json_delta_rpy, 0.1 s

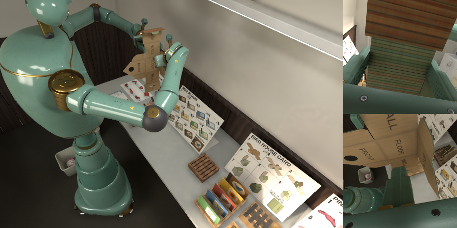R 437 -101 1431, 0 77 -64, 100 1 1, 0. L 439 -11 1463, 1 -100 5, -100 -1 -1, 81. Base. Camera 59 -878 1981, 36 59 -72, 89 -46 6

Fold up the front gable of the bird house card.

{"right": {"position": {"x": -17.8, "y": 7.2, "z": 1.7}, "grip": 0.01}, "left": {"grip": 0.64}}
